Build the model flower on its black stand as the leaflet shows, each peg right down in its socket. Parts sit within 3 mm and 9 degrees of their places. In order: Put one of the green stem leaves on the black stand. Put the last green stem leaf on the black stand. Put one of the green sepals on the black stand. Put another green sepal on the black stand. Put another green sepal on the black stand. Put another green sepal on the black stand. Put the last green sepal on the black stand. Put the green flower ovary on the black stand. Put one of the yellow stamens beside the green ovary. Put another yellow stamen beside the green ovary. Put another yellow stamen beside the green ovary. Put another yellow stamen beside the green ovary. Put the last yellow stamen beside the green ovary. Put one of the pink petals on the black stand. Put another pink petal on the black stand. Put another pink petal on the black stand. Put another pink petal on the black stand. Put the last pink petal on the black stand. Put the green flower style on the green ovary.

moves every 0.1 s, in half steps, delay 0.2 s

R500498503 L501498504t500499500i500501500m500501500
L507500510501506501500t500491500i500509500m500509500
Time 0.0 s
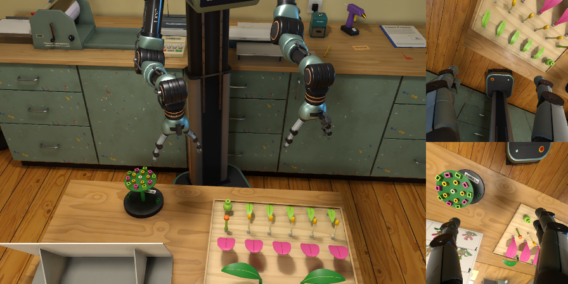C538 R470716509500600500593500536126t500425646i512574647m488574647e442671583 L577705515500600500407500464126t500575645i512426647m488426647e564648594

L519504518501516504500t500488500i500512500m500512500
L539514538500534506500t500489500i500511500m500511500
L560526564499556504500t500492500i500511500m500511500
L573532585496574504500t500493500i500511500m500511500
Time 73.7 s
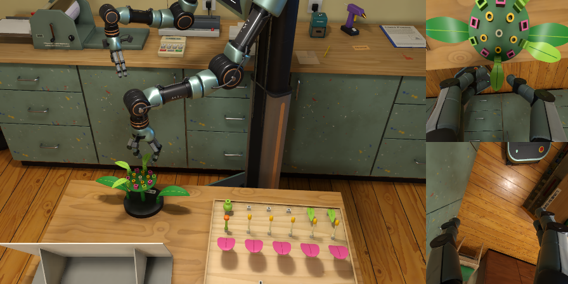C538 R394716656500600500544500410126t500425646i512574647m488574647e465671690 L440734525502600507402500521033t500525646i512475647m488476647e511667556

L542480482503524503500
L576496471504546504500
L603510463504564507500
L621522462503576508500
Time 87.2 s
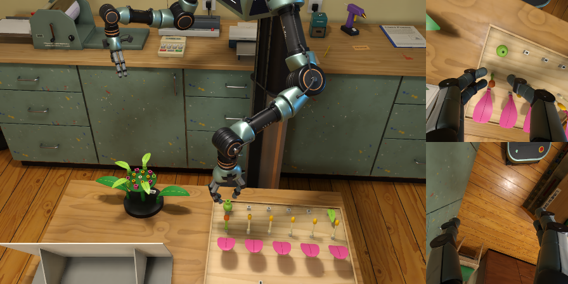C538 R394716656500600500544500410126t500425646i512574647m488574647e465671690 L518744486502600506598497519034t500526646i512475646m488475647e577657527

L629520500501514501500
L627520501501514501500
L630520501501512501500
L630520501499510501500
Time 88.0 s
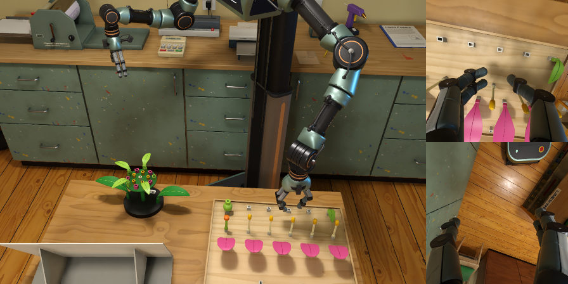C538 R394716656500600500544500410126t500425646i512574647m488574647e465671690 L572754485501600507600499501034t500526646i512475646m488475647e600633523

L618508508493512502500
L592506509494510500500
L565502508494506500500
L535500504
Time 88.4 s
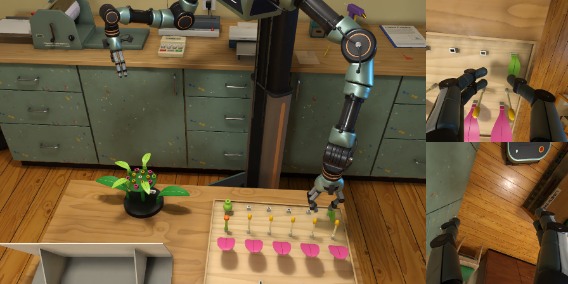C538 R394716656500600500544500410126t500425646i512574647m488574647e464671689 L597756487500600502600500493034t500526646i512475646m488475647e605629526

L514498503
hold
hold
hold
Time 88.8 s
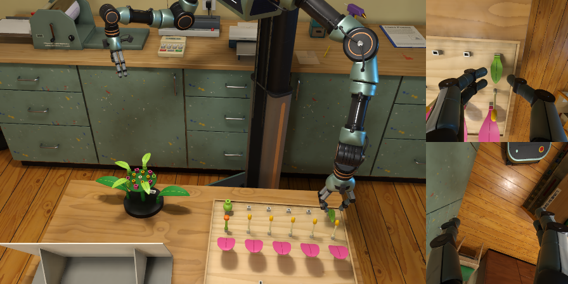C538 R394716656500600500544500410126t500425646i512574647m488574647e465671689 L601756487500600501600500492034t500526646i512475646m488475647e606629527

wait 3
L499500504
hold
L500498503
hold
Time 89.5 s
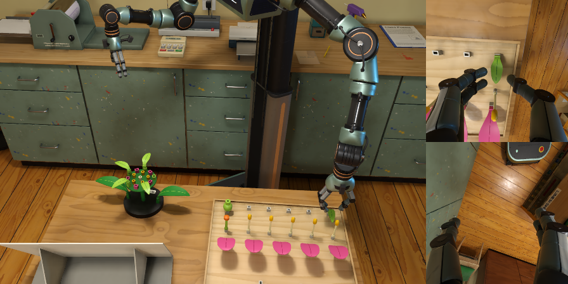C538 R394716656500600500544500410126t500425646i512574647m488574647e465671689 L601756487500600501600500492034t500526646i512475646m488475647e606629527

hold
L501508501
L504520501500502500500
L504524501
L503522503
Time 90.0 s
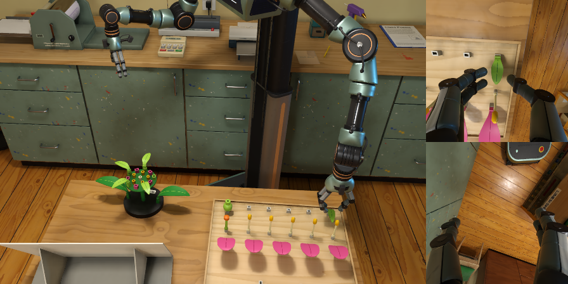C538 R394716656500600500544500410126t500425646i512574647m488574647e465671689 L601758487500600501600500491034t500526646i512475646m488475647e606632529

L500518503
L500512503
hold
hold
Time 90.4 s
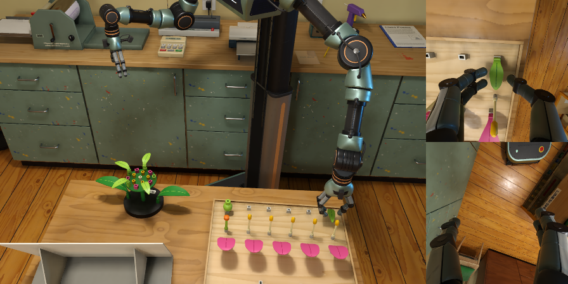C538 R394716656500600500544500410126t500425646i512574647m488574647e465671689 L601762487500600501600500491034t500526646i512475646m488475647e604637531

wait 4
L501498501
hold
hold
L501498501t500495500i500504500m500504500
Lt500494500i500510500m500505500
Lt500494500i500504500m500505500
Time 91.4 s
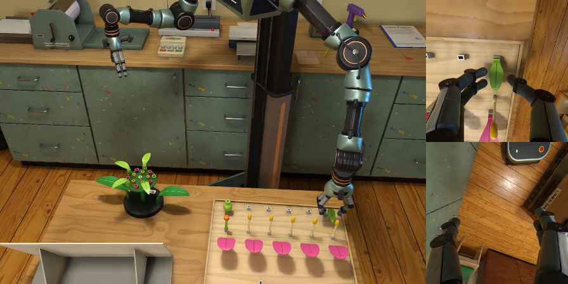C538 R394716656500600500544500410126t500425646i512574647m488574647e465671689 L601763487500600501600500491034t500526646i512475646m488475647e604638531

Lt500494500i500505500m500505500
Li500499500m500505500
Lt500497499i500502500m500501500
Lt500495497i500506498m500503498
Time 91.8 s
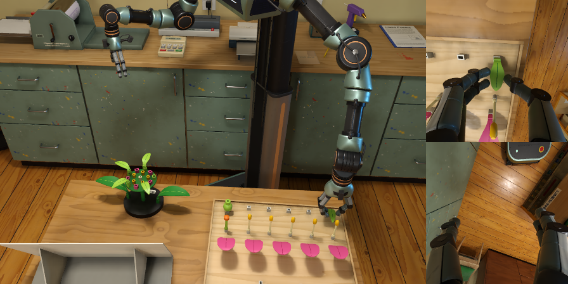C538 R394716656500600500544500410126t500425646i512574647m488574647e465671689 L601763487500600501600500491022t500520646i512481647m488481647e604638531

hold
Lt500494498i500507498m500505499
Lm500504499
hold
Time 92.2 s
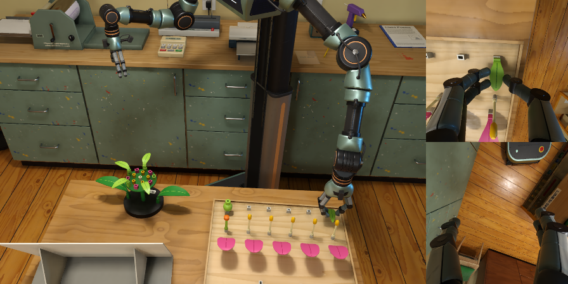C538 R394716656500600500544500410126t500425646i512574647m488574647e465671689 L601763487500600501600500491020t500518645i512481646m488482646e604638531

Lm500503499
hold
L501494501
L501480501
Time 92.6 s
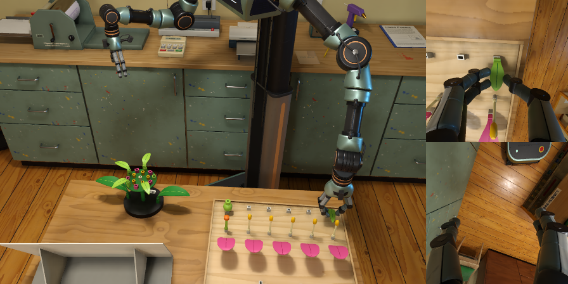C538 R394716656500600500544500410126t500425646i512574647m488574647e465671689 L601763487500600501600500491019t500519645i512482646m488483646e604638531

L499466501
L486466506501496501500
L468474508504490501500
L437482511508480500500
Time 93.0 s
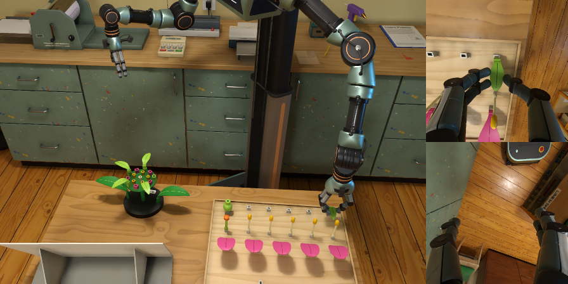C538 R394716656500600500544500410126t500425646i512574647m488574647e465671689 L601758487500600501600500491019t500519645i512482646m488483646e606634529

L403484511511468497500
L380486512511460494500
L369486509508456491500
L370484510506454491500
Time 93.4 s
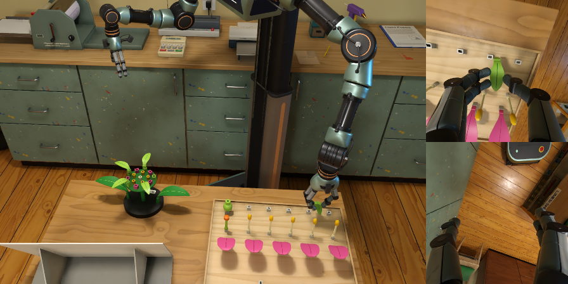C538 R394716656500600500544500410126t500425646i512574647m488574647e465671689 L582754489501600508599498513019t500519645i512482646m488483646e603630524

L370480513503454491500
L370480519500456494500
L367480524500456497500
L369478526500456497500
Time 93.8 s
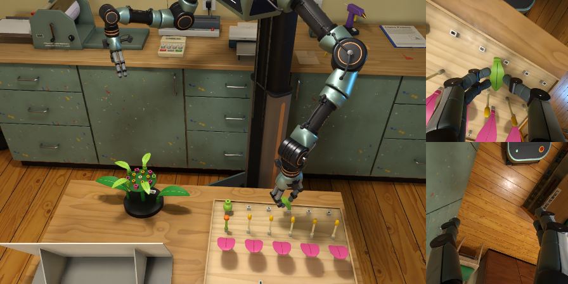C538 R394716655500600500544500410126t500425646i512574647m488574647e465671689 L554751491504599511590492543019t500519645i512482646m488483646e596640524

L372476523499454496500
L369472523497452494500
L372470523497454494500
L370468524496454496500
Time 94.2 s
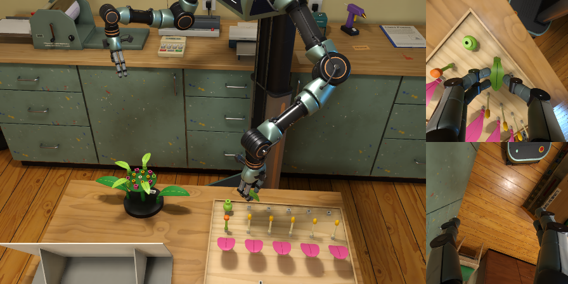C538 R394716656500600500544500410126t500425646i512574647m488574647e465671690 L526746496503599512570490570019t500519645i512482646m488483646e585654529

L372464526496454496500
L373462527496456496500
L375462529496458496500
L375460529494456494500
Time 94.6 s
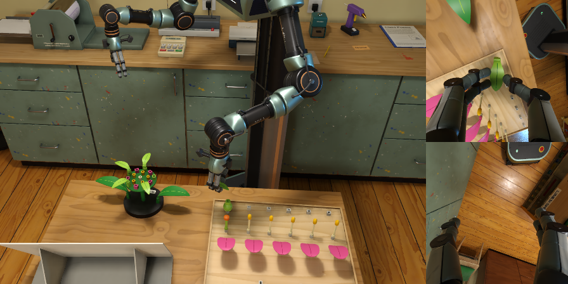C538 R394716656500600500544500410126t500425646i512574647m488574647e465671690 L502740500503599510547490588019t500519645i512482646m488483646e570664533

L376458527494456494500
L379456527494456494500
L384458527494456494500
L401468524493462496500
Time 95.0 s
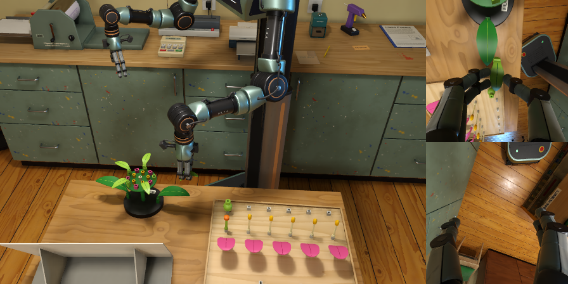C538 R394716656500600500544500410126t500425646i512574647m488574647e465671690 L472731506504600507512492599019t500519645i512482646m488483646e539671542

L424482521494472497500
L455500515497484500500
L486514506499494501500
L501514501
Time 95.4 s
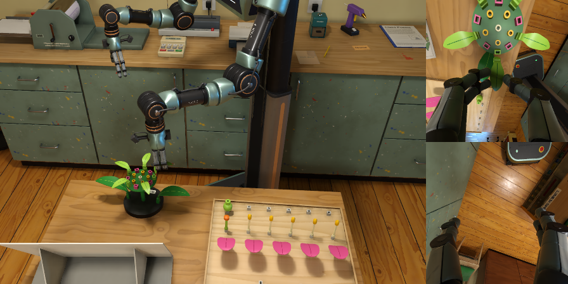C538 R394716656500600500544500410126t500425646i512574647m488574647e465671690 L455727510506600505491496599019t500519645i512482646m488483646e523669546

hold
L503500500500500500500
hold
hold
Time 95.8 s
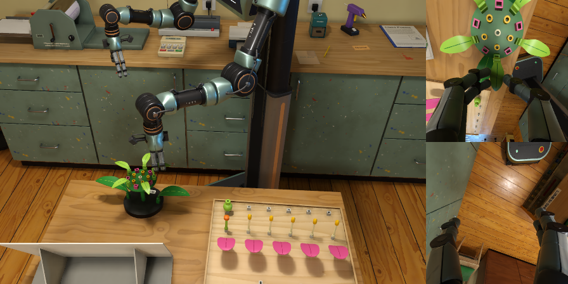C538 R394716656500600500544500410126t500425646i512574647m488574647e465671690 L455729510505600505490496599019t500519645i512482646m488483646e521668547

hold
hold
hold
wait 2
L503500500
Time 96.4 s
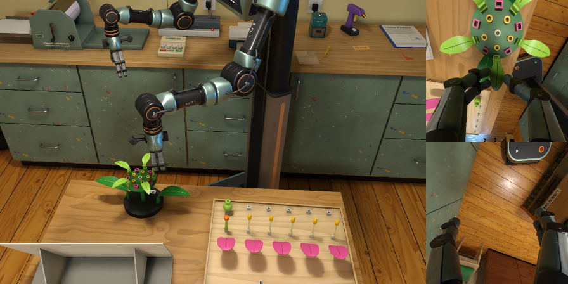C538 R394716656500600500544500410126t500425646i512574647m488574647e465671690 L455729510505600505490496599019t500519645i512482646m488483646e521668547

hold
L503498500
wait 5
L504500501
L504504501
L504506501
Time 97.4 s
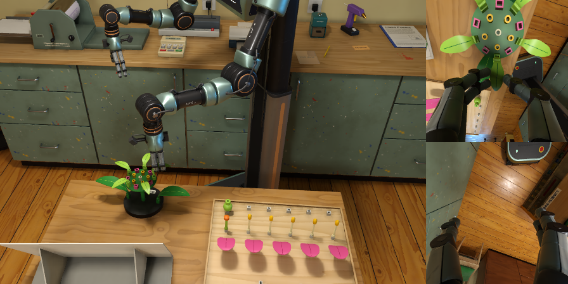C538 R394716656500600500544500410126t500425646i512574647m488574647e465671690 L455729510505600505490496599019t500519645i512482646m488483646e521668547

L501508501
L501508501
L501506501
L501508501
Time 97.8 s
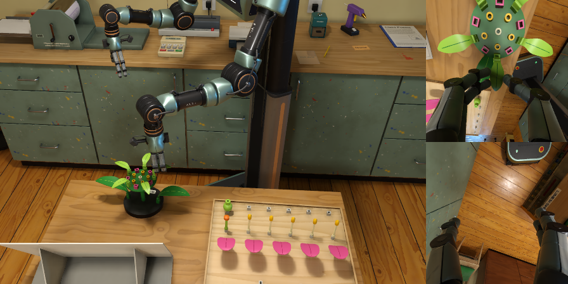C538 R394716656500600500544500410126t500425646i512574647m488574647e465671690 L455731510505600505490496599019t500519645i512482646m488483646e521669547

L501510501
L500508500
L501508499
L503506500
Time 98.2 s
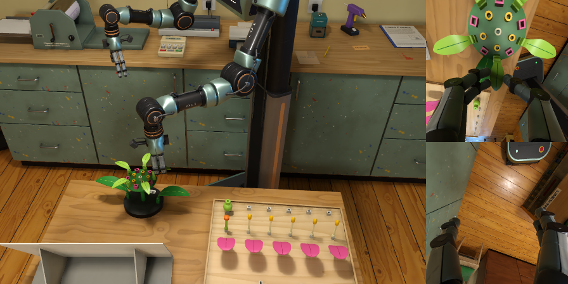C538 R394716656500600500544500410126t500425646i512574647m488574647e465671690 L455734510505600505490496599019t500519645i512482646m488483646e521668547

hold
hold
hold
hold
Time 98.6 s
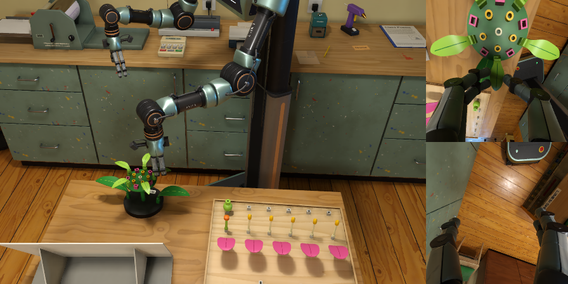C538 R394716656500600500544500410126t500425646i512574647m488574647e465671690 L455735510505600505490496599019t500519645i512482646m488483646e521668547

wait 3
Lt500495499m500502500
L501498501t500498500i500502500m500501500
Lt500501500i500499500m500499500
Lt500502500i500498500m500498500
Lt500503500i500497500m500497500
Lt500504500i500496500m500496500
Lt500505500i500496500m500496500
Lm500496500
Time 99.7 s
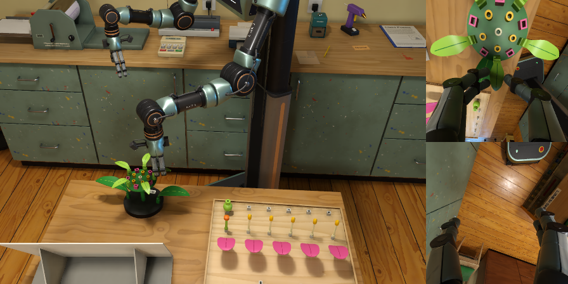C538 R394716656500600500544500410126t500425646i512574647m488574647e465671690 L455735510505600505490496599024t500521646i512480647m488481647e521668547

hold
hold
hold
L501486499
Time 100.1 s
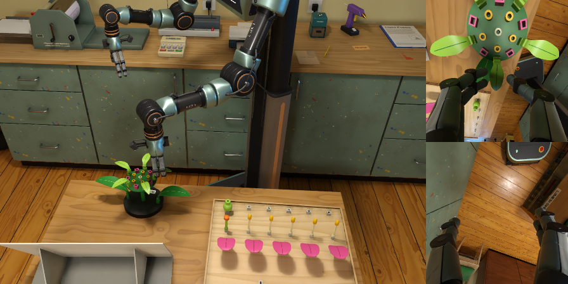C538 R394716656500600500544500410126t500425646i512574647m488574647e465671690 L455735510505600505490496599033t500526646i512476647m488476647e521668547

L503474497
L520474497503498500500
L545486494
L576508485501498501500
L602530479499498501500
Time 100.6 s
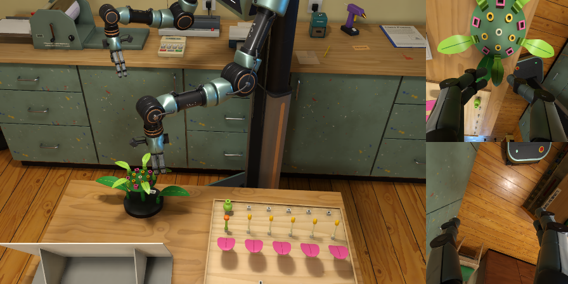C538 R394716656500600500544500410126t500425646i512574647m488574647e465671690 L457731510505600506489495599033t500526646i512476647m488476647e525669546

L618546476497496503500
L625552471497494503500
L625552471496494504500
L623548474496494504500
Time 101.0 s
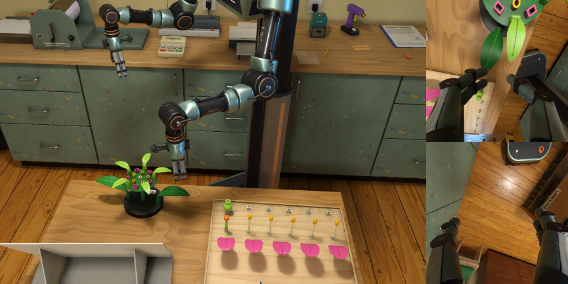C538 R394716656500600500544500410126t500425646i512574647m488574647e465671690 L475736506504600505487496599033t500526646i512476647m488476647e541672544

L620548477496494504500
L604544479496496504500
L580536483496498501500
L552522489
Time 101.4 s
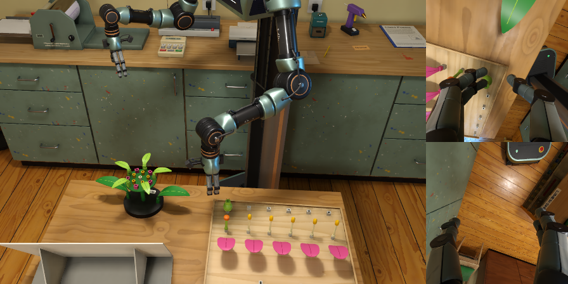C538 R394716656500600500544500410126t500425646i512574647m488574647e465671690 L501747500501600502483498599033t500526646i512476647m488476647e566668539

L525510497
L508502500
hold
hold
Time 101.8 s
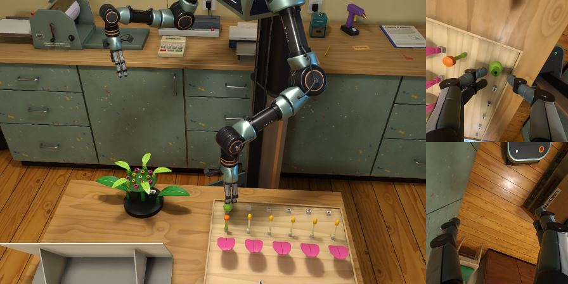C538 R394716656500600500544500410126t500425646i512574647m488574647e465671690 L513753497500600500482500598033t500526646i512476647m488476647e575665537

hold
hold
hold
L500498503
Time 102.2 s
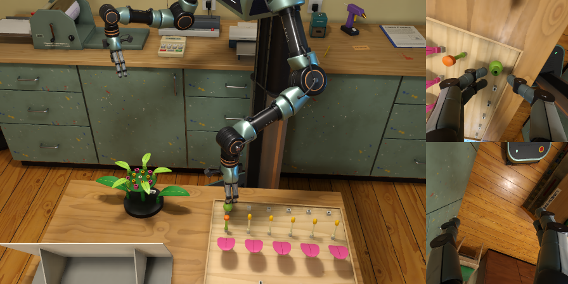C538 R394716656500600500544500410126t500425646i512574647m488574647e465671690 L513753497500600500482500598033t500526646i512476647m488476647e575665537

hold
hold
hold
L501510501t500498500i500501500m500501500
L499520501t500490497i500507498m500507498
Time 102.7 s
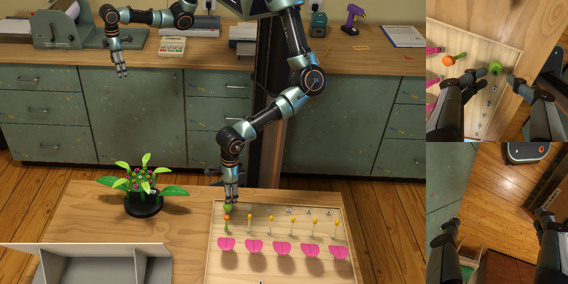C538 R394716656500600500544500410126t500425646i512574647m488574647e465671690 L513753497501600500482500598033t500526646i512476647m488476647e575665538

L499524501t500496500i500504500m500503500
L499524501499500501500t500490497i500507498m500507498
L500518500t500482493i500514496m500514496
L501512501t500503501i500499501m500500501
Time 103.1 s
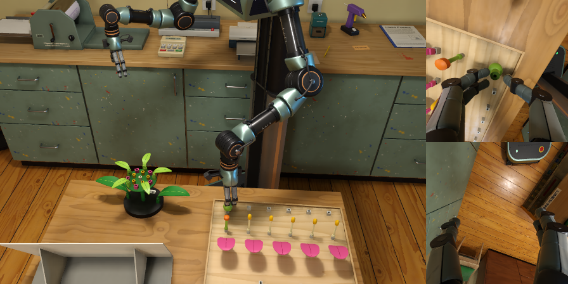C538 R394716656500600500544500410126t500425646i512574647m488574647e465671690 L513757497500600500482500598023t500520645i512480646m488479646e573666539

Li500495502
Lt500512504i500492503m500492503
L501498501t500505501i500496501m500496501
Lt500501500i500499500m500499500
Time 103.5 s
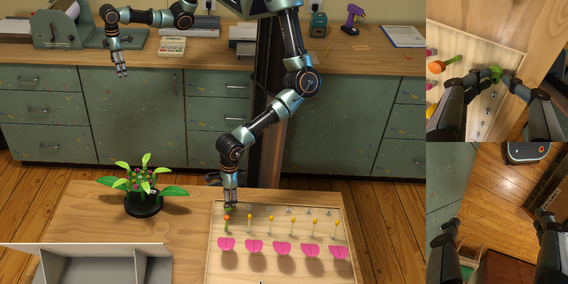C538 R394716656500600500544500410126t500425646i512574647m488574647e465671690 L512760497500600500482500598023t500521645i512480647m488481647e571667540

Lt500495500i500505500m500505500
Li500506500m500506500
Lt500495500i500506500m500506500
Lt500494500i500506500m500506500
Lt500495500i500506500m500506500
